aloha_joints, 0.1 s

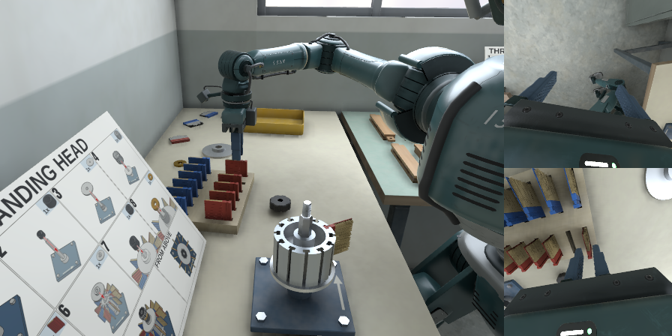R joints 109 74 -106 109 -84 91 -130, 410 -368 85, 0 0 -100, -27 -96 0, 19. L joints 140 25 66 116 50 70 94, -4 561 175, -1 0 -100, 84 -54 -1, 110. Torso joints 283. Base. Camera 472 428 449, -11 -88 -45, -99 12 0
[2.442, 0.439, 1.159, 2.023, 0.869, 1.216, 1.641, 1.00, 1.896, 1.286, -1.841, 1.899, -1.473, 1.587, -2.264, 0.17, 0.283, 0.000, 0.000, 0.000]

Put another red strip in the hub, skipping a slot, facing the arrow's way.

[2.442, 0.440, 1.159, 2.023, 0.869, 1.216, 1.641, 1.00, 1.858, 1.285, -1.854, 1.902, -1.498, 1.543, -2.253, 0.17, 0.283, 0.000, 0.000, 0.000]
